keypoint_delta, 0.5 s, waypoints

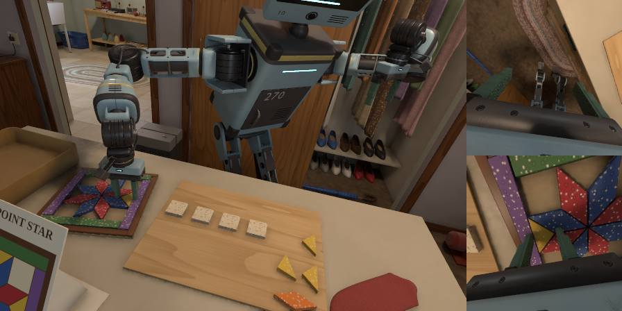R -263 549 605, 0 100 0, -100 0 0, 41. L 526 250 848, 0 100 0, -85 0 -52, 110. Base. Camera 1362, 6 53 85, 99 -11 0

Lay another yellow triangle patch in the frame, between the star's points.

R547473478508500501490500502 L500500500500500500500500500 B500500500
